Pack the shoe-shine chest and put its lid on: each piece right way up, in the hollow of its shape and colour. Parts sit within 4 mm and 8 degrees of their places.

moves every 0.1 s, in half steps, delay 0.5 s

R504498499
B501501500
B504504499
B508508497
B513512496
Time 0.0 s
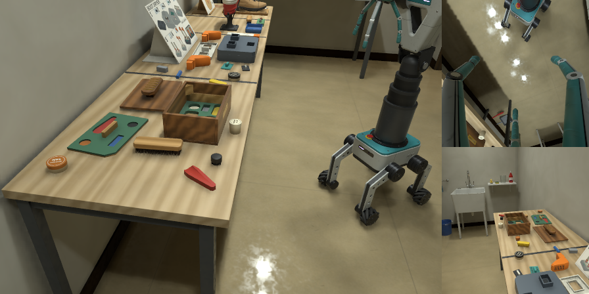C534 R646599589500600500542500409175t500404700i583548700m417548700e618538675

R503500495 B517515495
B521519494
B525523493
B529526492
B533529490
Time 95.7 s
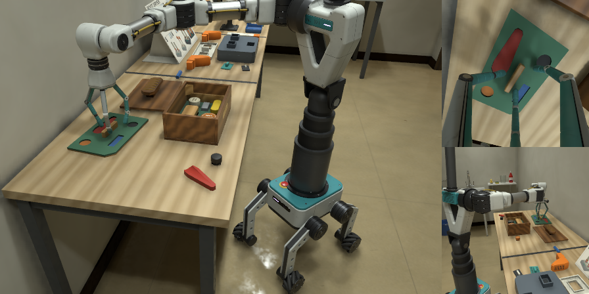C534 R411648504500600500596500472064t500468699i545527703m473516699e467574578

hold
R504502501
R506508500
R506512500
R504512499
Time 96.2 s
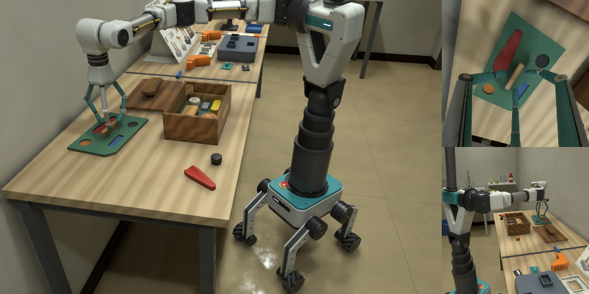C534 R411646504500600500596500472050t500468699i527516700m473516699e467573579

R504512499
R504512499
R504512501
R502512501
hold
hold
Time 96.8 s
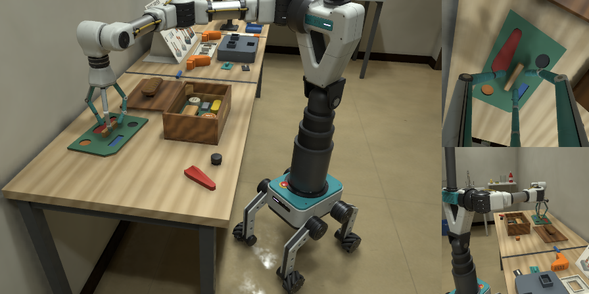C534 R411648504500600500596500472050t500468699i527516700m473516699e467574579

hold
hold
Rt500512500i488493499m511493500
Rt500510502i488493500
Rt500510501i488493500m511493500
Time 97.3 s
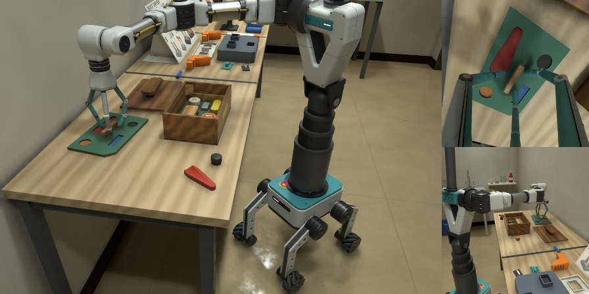C534 R411651504500600500596500472050t500468699i527516700m473516699e467576579

Rt500512500i495497500m506497500
hold
Rt500507499i498499499
Rt500509498i497497499m501498500
Rt500512496i497496498m502497499
Rt500514495i497494498m502495499
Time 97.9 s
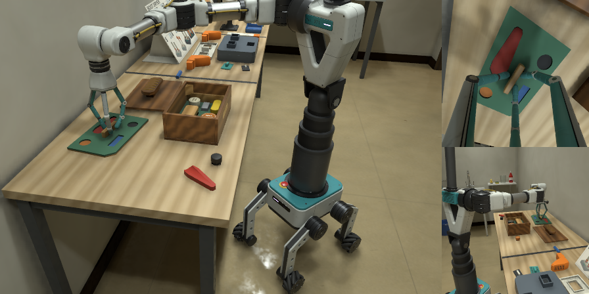C534 R411651504500600500596500472026t500479701i516509700m484509699e467576579

Rt500516494i497492498m503493498
Rt500516494i497489498m503490498
Rt500517494i497487498m504488497
hold
hold
R506480500500508500500
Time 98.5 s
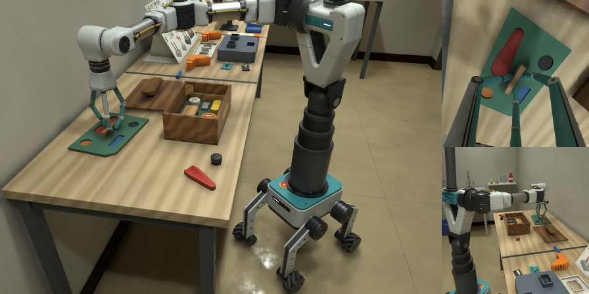C534 R411651504500600500596500472018t500488700i513510700m486510700e467576579

R508460500500518500500
R510432499501536502500
R513412501501552502500
R515400502500564500500e500454500
R517398501500570500500e502450499
R524402506500574500500
R533408507500574500500
R547420514500576500500
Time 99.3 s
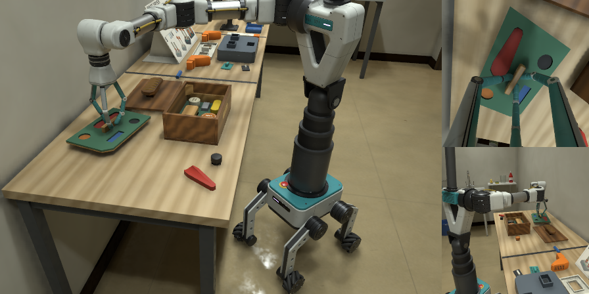C534 R412645504500600500592500460017t500488700i514509700m486510700e467574579

R561434516499574498500
R570448520499576498500e497480549
R575458523499574498500e498482551
R577464524502576499500e500484550
R578466526502576499500e501486548
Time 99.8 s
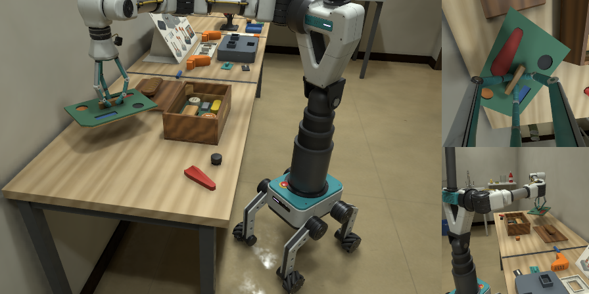C534 R416625505500600500561500420017t500488700i514509700m486510700e466564582

R579470523501576498500e502488545
R577468524499574498500e502488543
R579470523499574498500e503486541
R577470524499574498500e504484536
R577470524499576498500e506480536
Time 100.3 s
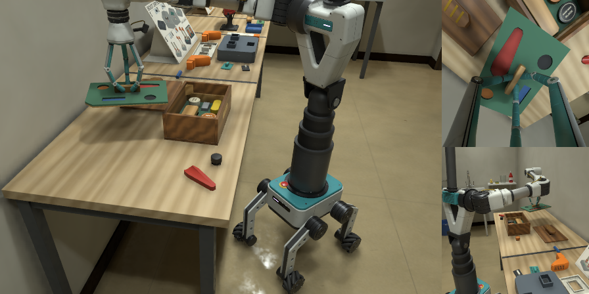C534 R430616509499600500511500401017t500488700i514509700m486510700e466560593

R579472523500576500500
R582478525500576500500
R584480524501576498500
R584486526499576498500
R586492526499576498500
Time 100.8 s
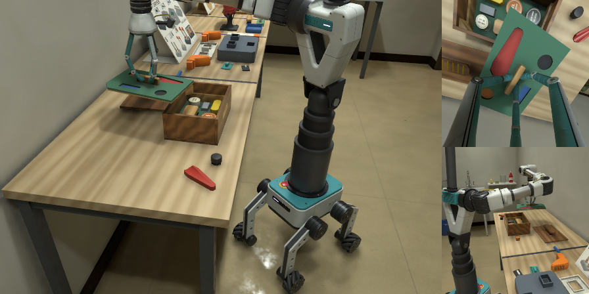C534 R445610515500600500459499409017t500488700i514509700m486510700e466556602

R586506526500574500500e507490533
R584522526501574498500e506496529
R575544524501574498500e504506530
R566560521499572498500e502514531
R552568516500566500500
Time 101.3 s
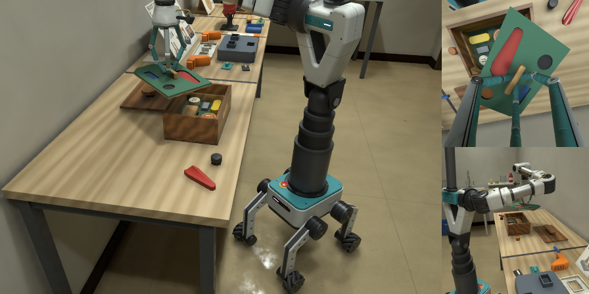C534 R462606520499600500417499444017t500488700i514509700m486510700e468553609

R546564514500556500500
R536554511500540500500
R527540507499526498500
R518522505
hold
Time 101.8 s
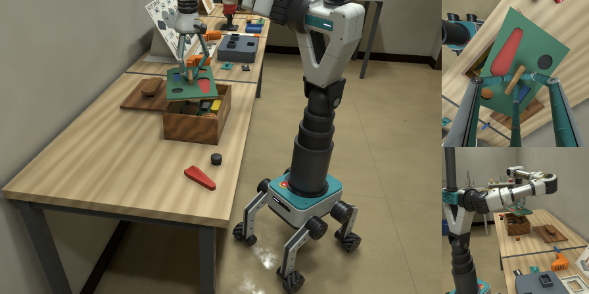C534 R477614525500600500400500493017t500488700i514509700m486510700e469552615

R506500500500502500500
R504498499
hold
hold
hold
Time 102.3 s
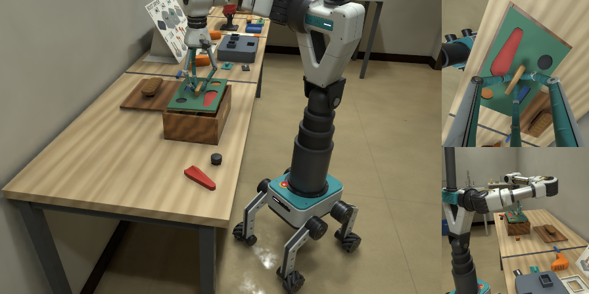C534 R483624527500600500401500517017t500488700i514509700m486510700e469555617

hold
R501496496
R502496493500502500500
R502502493
R503506495
R502510499
R502510499
R502512499
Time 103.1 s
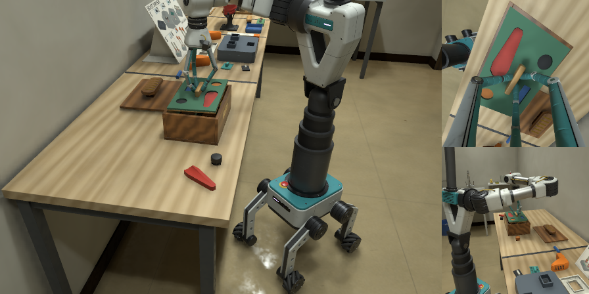C534 R483624527500600500402500518017t500488700i514509700m486510700e469556617

R504512499
R504512499
R504512501
R502512501
R502512499
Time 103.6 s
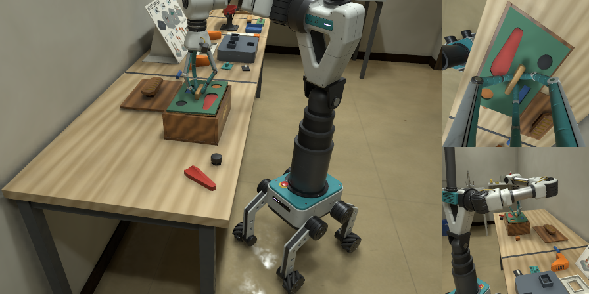C534 R483626526500600500402500519017t500488700i514509700m486510700e468556616

R502512499
R504512499
R504512499
R504512499
R502512499
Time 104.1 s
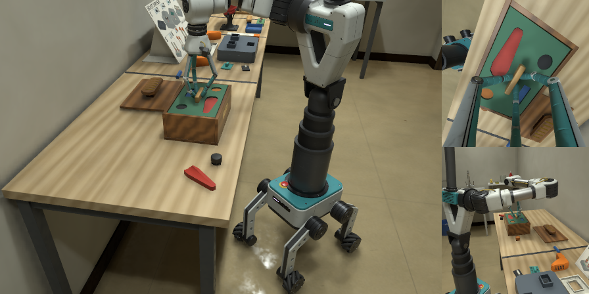C534 R483629526500600500402500519017t500488700i514509700m486510700e468558616

R502510499
R502510499
R504512501
R504512501
R502512499
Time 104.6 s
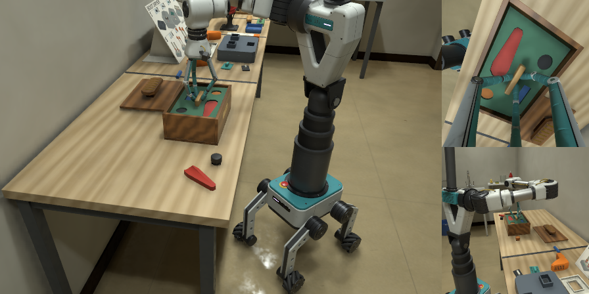C534 R483632526501600500402501519017t500488700i514509700m486510700e468560616

R502510499
hold
hold
hold
Rt500501500i500499500m500498500
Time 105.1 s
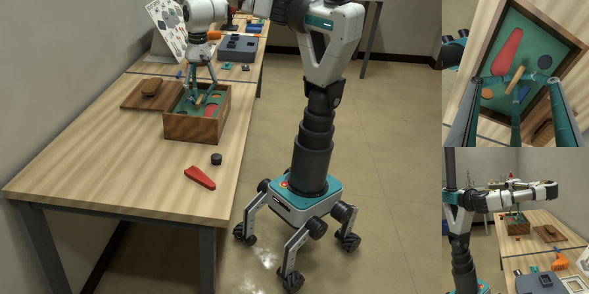C534 R483635526500600500402500518017t500488700i514509700m486510700e467561616

Rm500499500
Rt500500499i501500500m499500500
Rt500500499i501500500m499500500
Rt500499500i502500500m498500500
Rt500498500i503501500m497501500
Rt500494500i505502500m495502500
Rt500492499i506502499m493502499
Rt500494500i504501500m495501500
Ri500499500m499499500
Rm502498500
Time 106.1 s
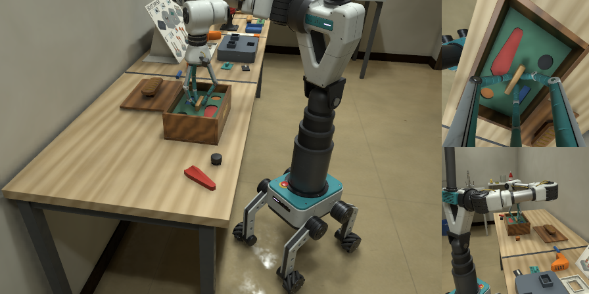C534 R483637526500600500402500519021t500486700i515511700m486511700e467562616

hold
hold
R502486499t500498500i502500500m499500500
R503470495t500493500i507503500m494503500e502480501
R502452479501488502500t500488500i511506500m489506500
R504442455501474502500t500489500i510506500m490506500
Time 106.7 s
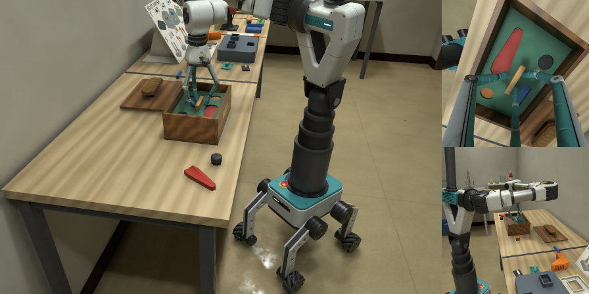C534 R483637526500600500402500518033t500477700i519512700m480512700e467562616

R506446419500454500500
R509456392500440500500
R513472376500428500500
R514486373500424500500
R516498379500422500500
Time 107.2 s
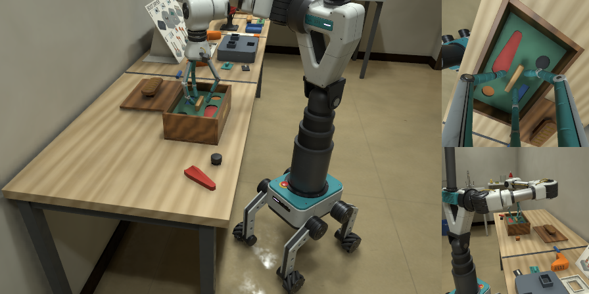C534 R483632525500600500401500515051t500468700i528516700m473516700e468560616

R517506383498422501500e510512387
R517512385498422501500e515510392
R517516385498422501500
R518520387498422501500
R516522387499420502500
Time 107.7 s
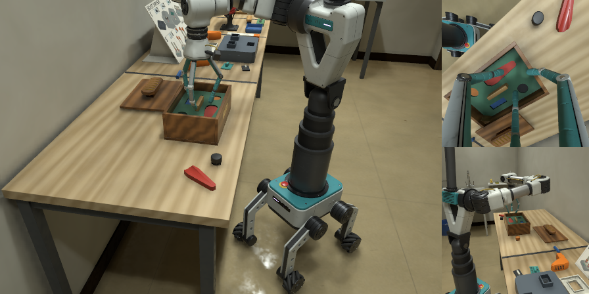C534 R485625502500600500404501470059t500464700i531518700m469518700e466556594

R516524387499420502500
R517528385498422501500
R517534383498422501500
R517542385498424501500e554530397
R514550396499432502500e555530408
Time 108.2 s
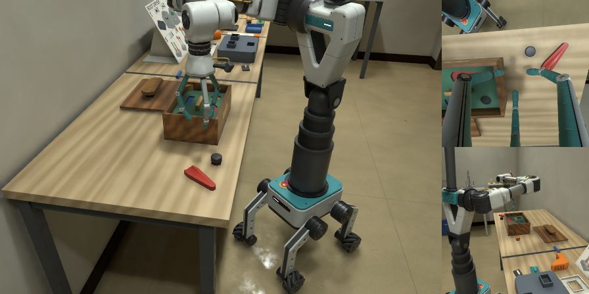C534 R488629478501600501435501424059t500464700i531518700m469518700e470558570

R513556415499442502500
R508554442499458502500
R504544463498474501500
R502528485498486501500
hold
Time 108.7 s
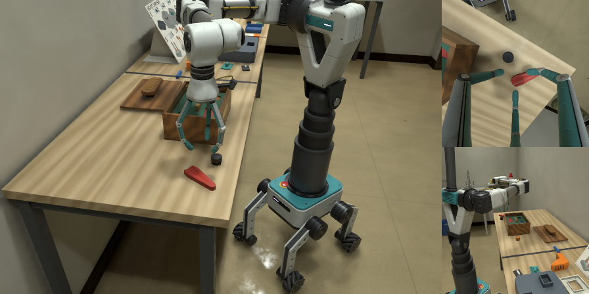C534 R491636454501600501486501401059t500464700i531518700m469518700e479564548

hold
hold
hold
R503512497
R505526496
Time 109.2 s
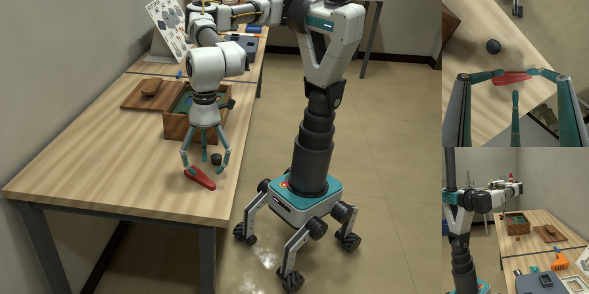C534 R492646444500600501510501401059t500464700i531518700m469518700e487570536

R507536494
R505534496
R503526497
R504520499
hold
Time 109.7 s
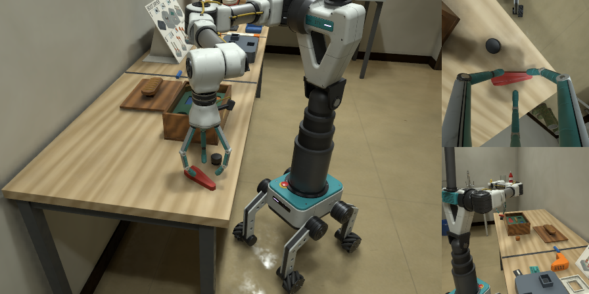C534 R492647444500600500511500401059t500464700i531518700m469518700e486571536

hold
hold
hold
Rt500512500i490494500m512493500
hold
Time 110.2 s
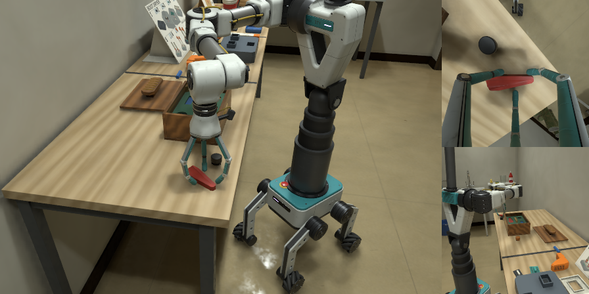C534 R492653443500600500511500401059t500464700i531518700m469518700e487575535

hold
hold
Rt500504499i496499499m506496499
Rt500505498i495499498m509494498
Rt500506498i494499497m511493497
Ri494500497m513491496
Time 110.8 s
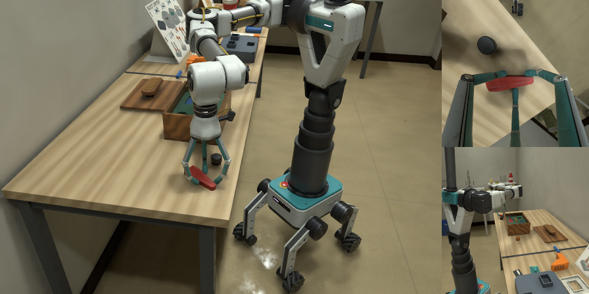C534 R492654443500600500511500401041t500473700i524514700m477513700e487575535

Rm515490495
Ri494501499m516489494
hold
hold
R505480509500504500500
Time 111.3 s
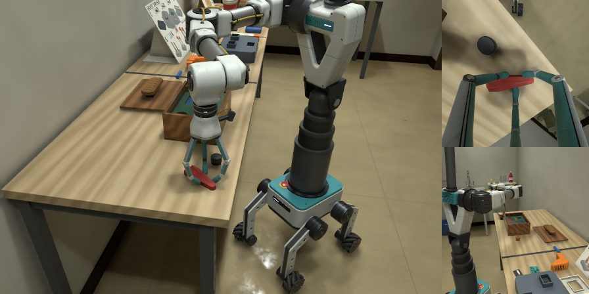C534 R492654443500600500511500401036t500476699i521511699m479513700e487575535

R508458521500510500500e486476518
R511428539498520501500e473458537
R514406556498530499500e464448550
R513396575499538498500e456444573
R507398592499544496500
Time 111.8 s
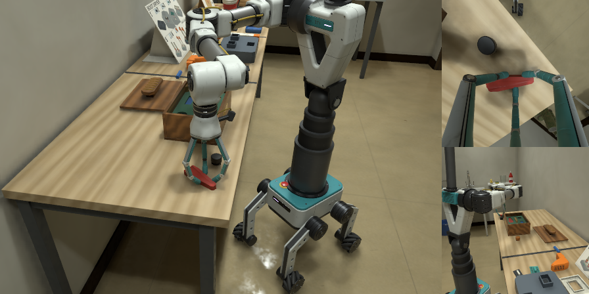C534 R492654443500600500511500401035t500476699i521511698m479512700e487575535

R503412605499546498500
R497426615499548498500
R493444623499548498500
R490456627499548496500e459476622
R489470632499548496500e465482626
